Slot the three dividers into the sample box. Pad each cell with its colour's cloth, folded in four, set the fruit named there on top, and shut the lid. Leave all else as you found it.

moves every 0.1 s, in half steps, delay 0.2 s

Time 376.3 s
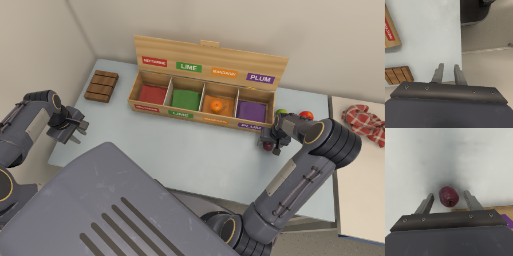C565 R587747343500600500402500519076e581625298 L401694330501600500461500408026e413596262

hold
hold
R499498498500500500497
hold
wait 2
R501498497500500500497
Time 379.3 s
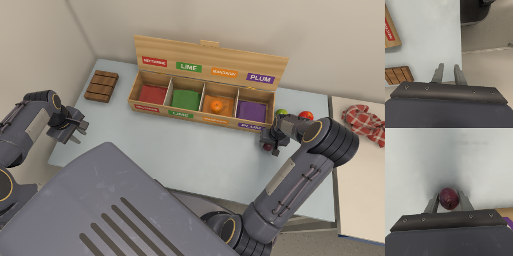C565 R587748343500600500402500519048e581625298 L401694330501600500461500408026e413596262

R500480500
R499476498
R499472498
R499470498
R499466498
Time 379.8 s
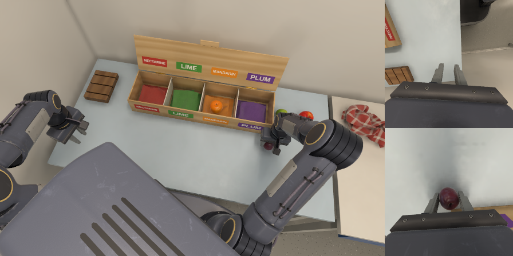C565 R587744343500600500402500519047e581622295 L401693330501600500461500408026e413597262

R499462498
R499458498
R498456501
R498452504
R497452507
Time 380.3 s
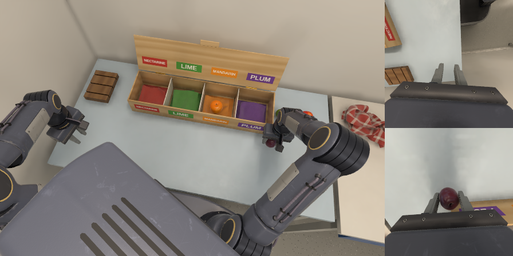C565 R587734343500600500402500519047e579617290 L401694330501600500461500408026e413597262

R496456508
R497458509
R496466512
R494472516
R491476523
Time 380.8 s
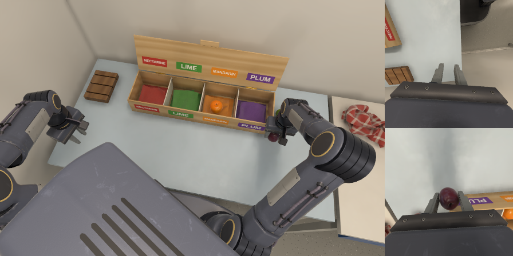C565 R586723345500600500402500519047e577613286 L401694330501600500461500408026e413597262

R490478528
R489482537
R485484542
R485486542
R486488543
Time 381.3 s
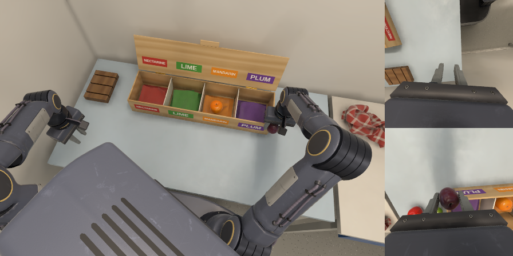C565 R583717353500600500402500519047e575614290 L401694330501600500461500408026e413597262

R488494542
R488498542
R486500541
R486502543
R486504543
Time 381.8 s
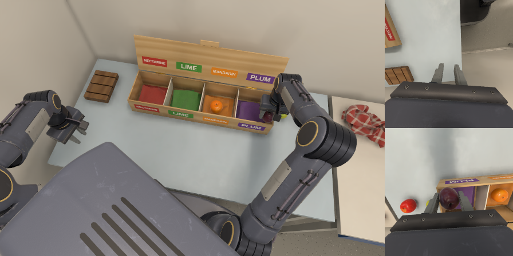C565 R579716365500600500402500519047e573619298 L401694330501600500461500408026e413597262

R486504543
R488506539
R490508538
R492510532
R492512527
